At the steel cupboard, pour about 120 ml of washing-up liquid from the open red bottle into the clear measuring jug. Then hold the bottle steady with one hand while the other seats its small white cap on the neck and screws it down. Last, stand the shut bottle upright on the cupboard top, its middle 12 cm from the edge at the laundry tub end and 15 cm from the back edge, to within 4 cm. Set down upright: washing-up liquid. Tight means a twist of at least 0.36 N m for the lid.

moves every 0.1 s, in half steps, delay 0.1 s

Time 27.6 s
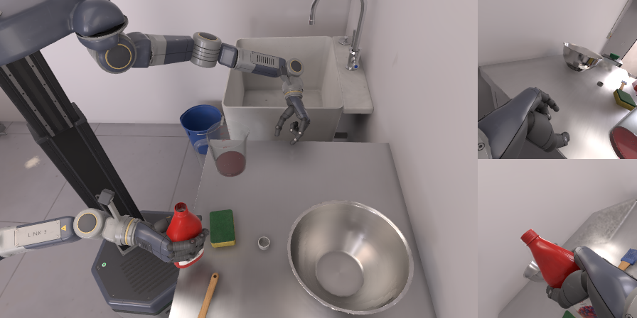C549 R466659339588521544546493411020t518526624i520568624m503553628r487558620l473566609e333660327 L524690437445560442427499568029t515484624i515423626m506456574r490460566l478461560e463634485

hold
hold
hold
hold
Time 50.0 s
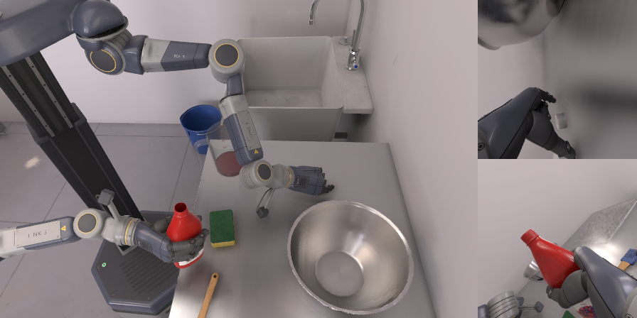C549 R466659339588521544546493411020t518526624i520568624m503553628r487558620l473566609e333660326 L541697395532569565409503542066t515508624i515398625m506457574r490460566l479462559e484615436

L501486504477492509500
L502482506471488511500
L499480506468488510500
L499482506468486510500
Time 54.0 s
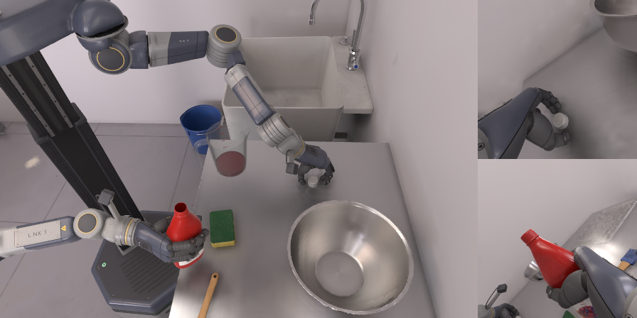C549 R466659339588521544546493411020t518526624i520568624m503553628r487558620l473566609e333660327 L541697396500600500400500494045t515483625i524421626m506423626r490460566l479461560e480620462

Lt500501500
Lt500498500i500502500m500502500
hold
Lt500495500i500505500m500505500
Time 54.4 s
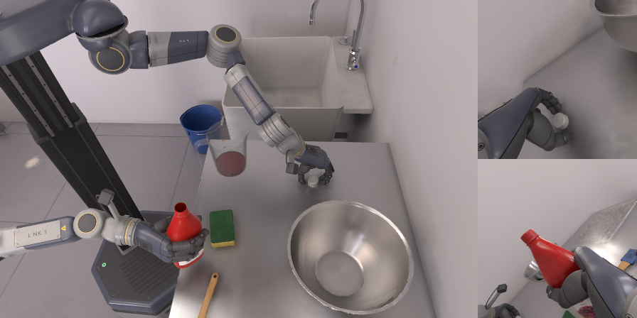C549 R466659339588521544546493411020t518526624i520568624m503553628r487558620l473566609e333660327 L541696396500600500400500494040t515481625i524425626m506426626r490460566l479461560e480620462

Lt500495500i500506500m501505500
Lt500495500i500506500m501505500
Lt500495500i500506500m500506500
Lt500495500i500506500m500506500
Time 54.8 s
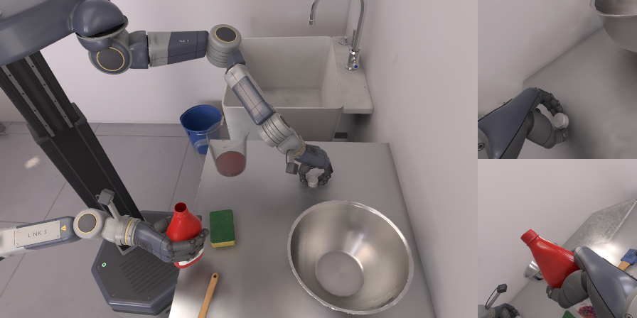C549 R466659339588521544546493411020t518526624i520568624m503553628r487558620l473566609e333660327 L541696396500600500400500494027t515475625i524432626m506433626r490460566l479461560e480620462

Lt500495500i500506500m500506500
Lt500499500i500506500m500500499
Lt500493498i500503499m500503498
Lt501485496i499504498m499506497r500500497l500500498
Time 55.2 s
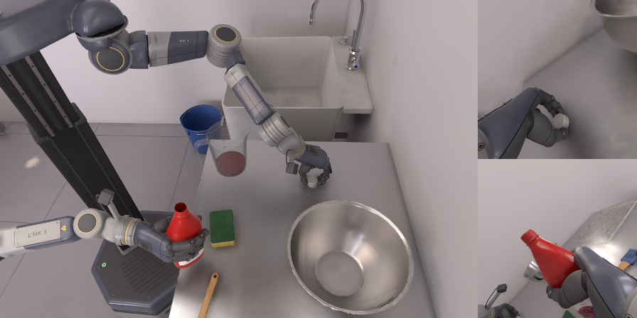C549 R466659339588521544546493411020t518526624i520568624m503553628r487558620l473566609e333660327 L541696396500600500400500494025t515475625i524436626m507435625r490460566l479461560e480620462

Lt502479494i499507497m499509497l501500497
Lt502481495i498509497r500500497
Lm500509497r500500497l501499498
Ll501500498
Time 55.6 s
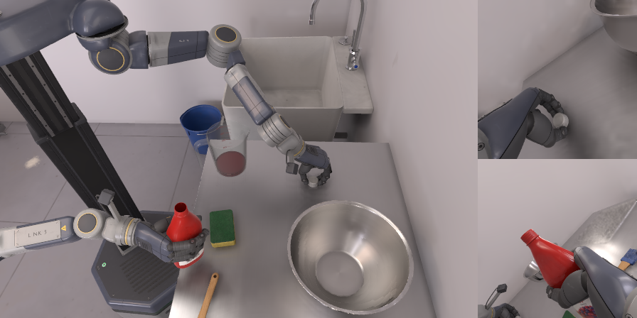C549 R466659339588521544546493411020t518526624i520568624m503553628r487558620l473566609e333660327 L541696396500600500400500494022t515473624i524435625m506435625r490460562l479460556e480620462

Lr500500497l500500498
hold
Re501510512 Lr500499497l500500498
Re500522527
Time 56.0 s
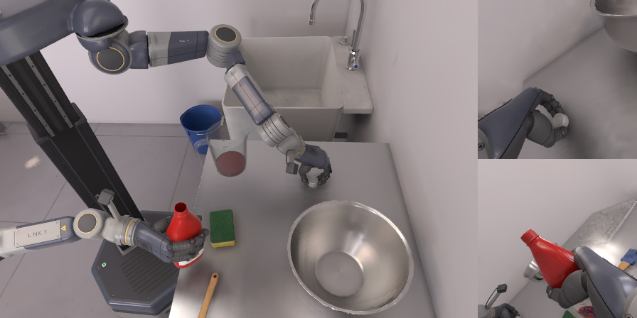C549 R466659339588521543546493411020t518526624i520568624m503553628r487558620l473566609e333661328 L541696396500600500400500494022t515473624i523435625m506435625r490459559l479460554e480620462

Re501526533 Lr500499498l500499498
Re501524533
Re503522535
Re504520534 Lr499499499l500499499
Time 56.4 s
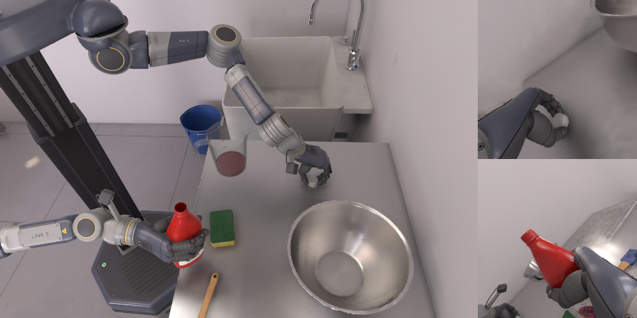C549 R466659339588521544546493411020t518526624i520568624m503553628r487558620l473566609e333667336 L541696396500600500400500494022t515473624i523435625m506435625r490459557l478459552e480620462

Re505518531
Re505518531
Re506516533
Re508514531
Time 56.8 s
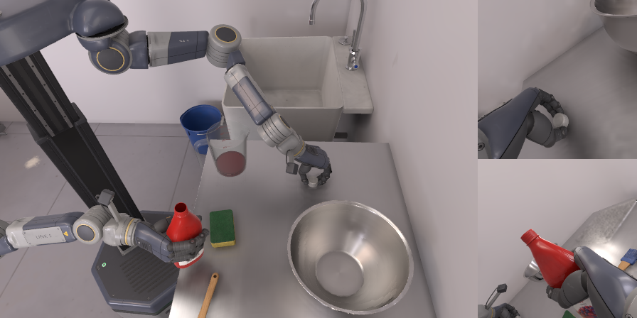C549 R466659339588521544546494411020t518526624i520568624m503553628r487558620l473566609e334671344 L541696396500600500400500494022t515473624i523435625m506435625r490458556l478458551e480620462

Re508514531
Re509512533
Re510510532
Re509510530
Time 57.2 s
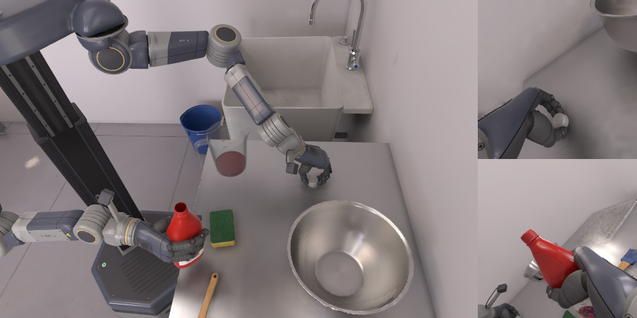C549 R466659339588521544546494411020t518526624i520568624m503553628r487558620l473566609e335674351 L541696396500600500400500494022t515473624i523435625m506435625r490458556l478458551e480620462

Re511508529
Re511508529
Re511506529
Re511504526
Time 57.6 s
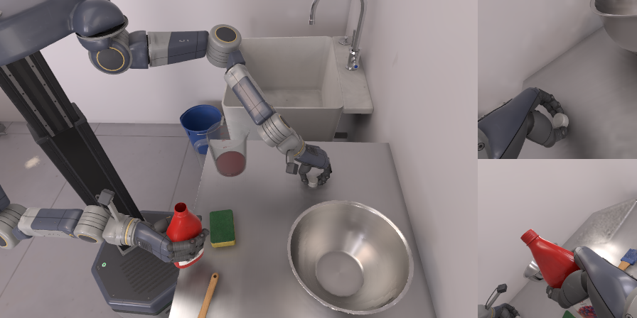C549 R466659339588521544546493411020t518526624i520568624m503553628r487558620l473566609e337676358 L541696396500600500400500494022t515473624i523435625m506435625r490458556l478458551e480620462

R498496501e512504524 L497496500
R507494510499500498500e516502516 L497490500
R521490519 L497480500
R539484531499502496500 L496460501
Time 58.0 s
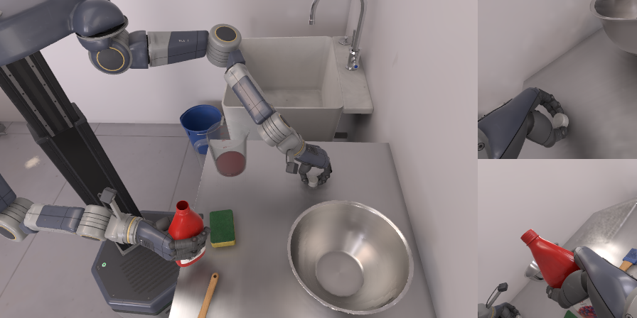C549 R470658342588520543545492411020t518526624i520568624m503553628r487558620l473566609e340676362 L541694396500600500400500494022t515473624i523435625m506435625r490458556l478458551e480619462

R554484545500502493500 L496440501
R560488550500502493500 L493420497e505458507
R560492550498502494500 L490406497e505446507
R559496549498502494500 L488398496e501446509
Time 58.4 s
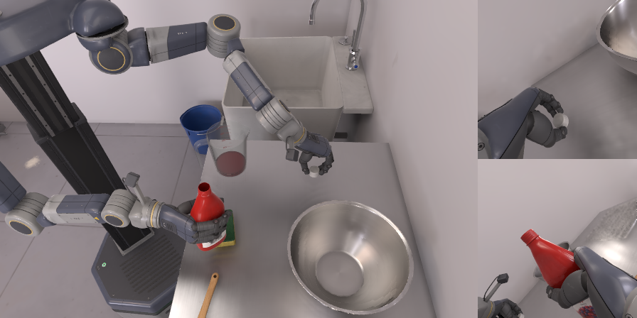C549 R482656351589516542544490411020t518526624i520568624m503553628r487558620l473566609e351674366 L540678395500600499400500494022t515473624i523435625m506435625r490458556l478458551e481610465

R558498547499502496500 L487394495e502448503
R558498547499502496500 L489392495e500446500
R558500547498502494500 L488394494e499448496
R558508547 L480400489e498452494
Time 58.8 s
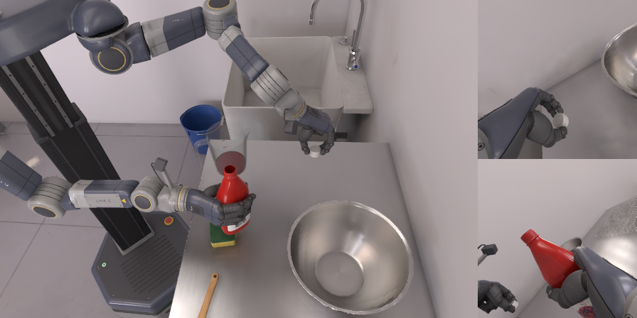C549 R498656363590511541543487410020t518526624i520568624m503553628r487558620l473566609e364670378 L538652394500600499400500493022t515473624i523435625m506435625r490458556l478458551e480598466

R555516547499500498500 L471408484500496500500e500454486
R551528545499502498500 L455422471500492500500e503462473
R549534541e565428564 L439438460501490502500e509488464
R538538537500500500500e556440527 L432458455501488502500e512504458
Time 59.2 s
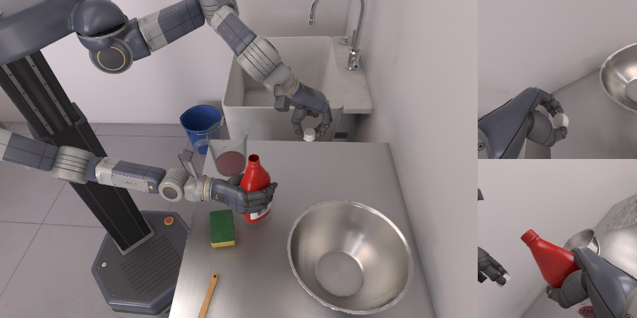C549 R510663373591510541542486410020t518526624i520568624m503553628r487558620l473566609e377656395 L528637387500600499401500487022t515473624i523435625m506435625r490458556l478458551e481590462

R524536517 L430474454500488500500e513508452
R511530509 L430486454500490500500
R501524502 L433494457500492500500
R496516498 L436498462500492500500
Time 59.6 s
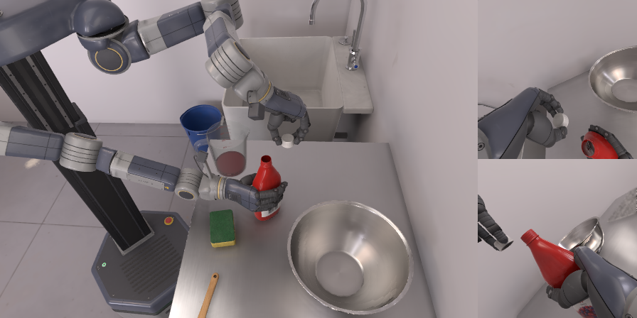C549 R513670376591510541542486410020t518526624i520568624m503553628r487558620l473566609e383650395 L515635378500600499402500481022t515473624i523435625m506435625r490458556l478458551e483591452

R496510498 L441500466500494500500
L457500474501496502500e502494464
L471498484501496502500
R496498501 L484498492500498500500
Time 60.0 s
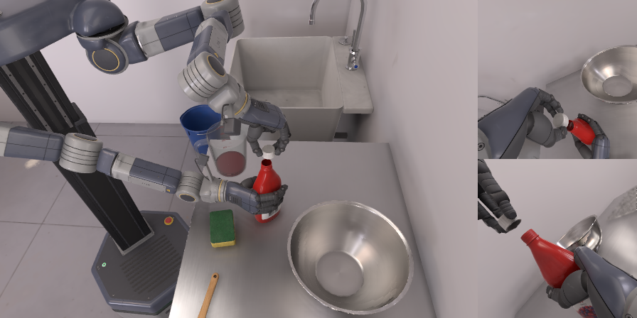C549 R513671375591510541542486410020t518526624i520568624m503553628r487558620l473566609e384650394 L506635372500600500403500477022t515473624i523435625m506435625r490458556l478458551e483590444

hold
hold
hold
hold
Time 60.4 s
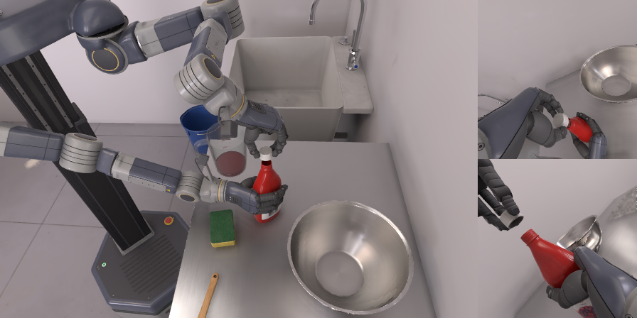C549 R513671375591510541542486410020t518526624i520568624m503553628r487558620l473566609e384650394 L505635372500600500403500477022t515473624i523435625m506435625r490458556l478458551e483590444

hold
hold
hold
L497504502t502479493i499511497m500510497r500499499
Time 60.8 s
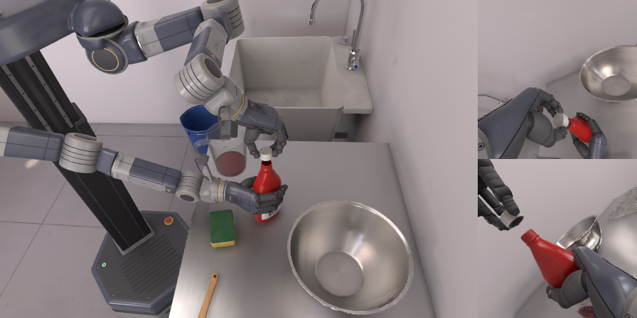C549 R513671375591510541542486410020t518526624i520568624m503553628r487558620l473566609e384650394 L505635372500600500403500477022t515473624i523435625m506435625r490458556l478458551e483590444

L498512501501500502500t503472490i498514495m500513495
L498520501502500503500i498515495
L497524500502500503500m499514494
L497522500t503472489
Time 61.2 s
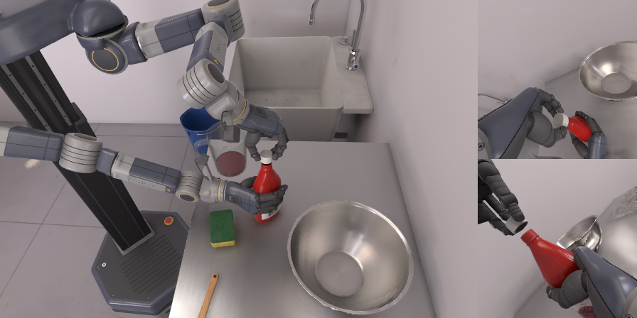C549 R513671375591510541542486410020t518526624i520568624m503553628r487558620l473566609e384650394 L505640372498600501403498477021t515472624i524435625m506435625r490457556l478458551e484593443

L497516500
L497510502
L497506502
L497502500
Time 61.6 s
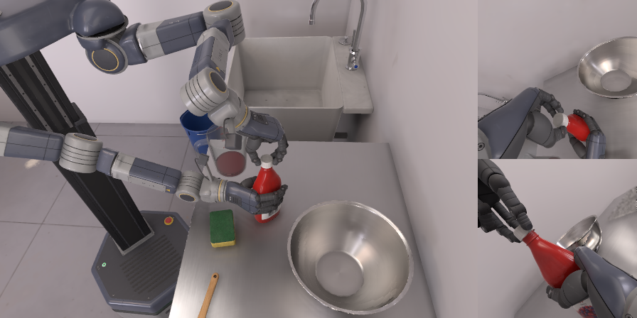C549 R513671375591510541542486410020t518526624i520568624m503553628r487558620l473566609e384650394 L505642372498600501403498477021t515472624i524435625m506435625r490457556l478458551e484595443

L497500500
hold
hold
L496498501
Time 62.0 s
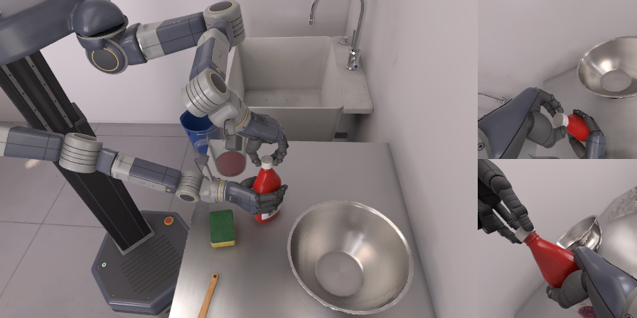C549 R513671375591510541542486410020t518526624i520568624m503553628r487558620l473566609e384650394 L506643372498600501403498477021t515472624i524435625m506435625r490457556l478458551e484595443

hold
hold
hold
L497504500
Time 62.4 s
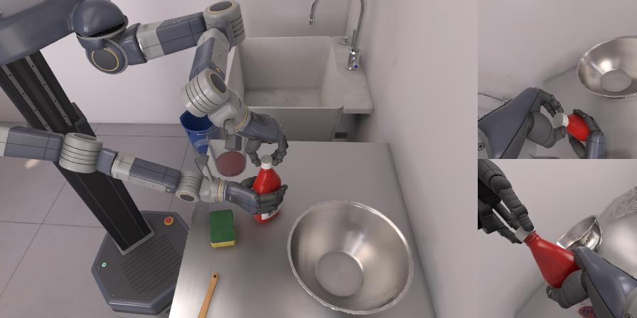C549 R513671375591510541542486410020t518526624i520568624m503553628r487558620l473566609e384650394 L505643372498600501403498477021t515472624i524435625m506435625r490457556l478458551e484595443

L497508500500504500500
L497506502500524500500e499502523
L497502502498550501500
L498502504498574501500e493512576
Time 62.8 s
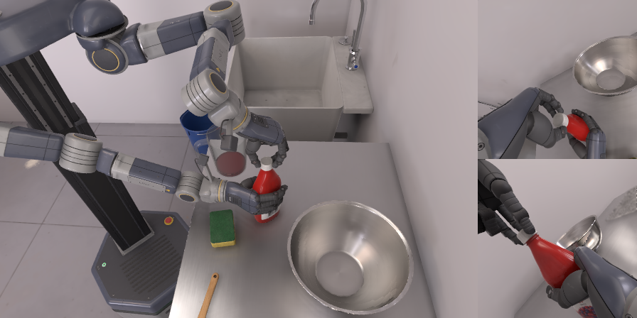C549 R513671375591510541542487410020t518526624i520568624m503553628r487558620l473566609e384650394 L505644372498600501400498503021t515472624i524435625m506436625r490457556l478458551e484596449

L498502504498592501500
L498502501497600502500e482528589
L498502501497600502500
Re504496495 L498502501497594500500e482530554
